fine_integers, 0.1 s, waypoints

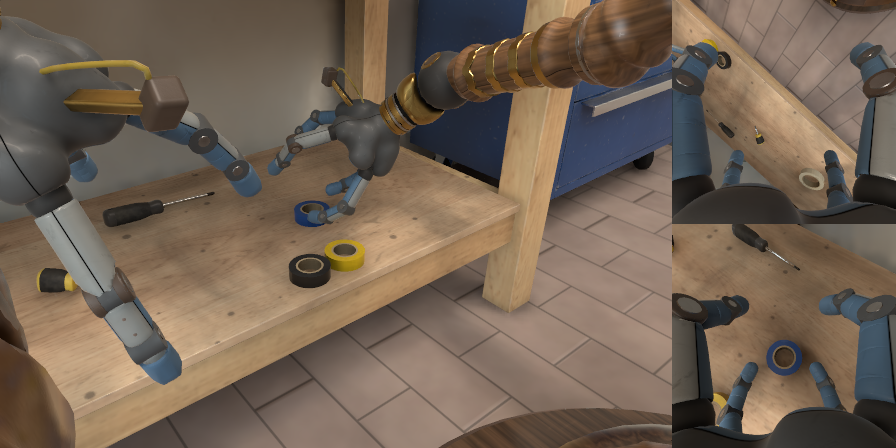R 784 -207 77, 61 46 -64, 7 -84 -54, 121, tips 0 -70 179, 70 0 179, 0 71 179, -71 0 179. L 449 195 260, 19 -35 -92, -96 11 -24, 195, tips 0 110 179, 110 0 179, 0 -110 179, -110 0 179. Camera 62 281 487, 69 -53 -50, -61 -79 0
78402,-20745,7724,-24253,1655,-8605,12129,0,-7031,17904,7013,2,17894,16,7058,17869,-7081,-23,17859,44939,19512,26029,19488,-22767,6011,19540,0,10979,17881,10987,1,17877,1,-10987,17877,-10987,0,17877

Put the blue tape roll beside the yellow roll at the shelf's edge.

79065,-20212,6210,-24173,1576,-8584,9768,0,-5731,17704,5113,2,17594,16,5258,17669,-5181,-23,17659,44982,19522,26009,19488,-22772,6018,19540,0,10979,17881,10987,1,17877,1,-10987,17877,-10987,0,17877
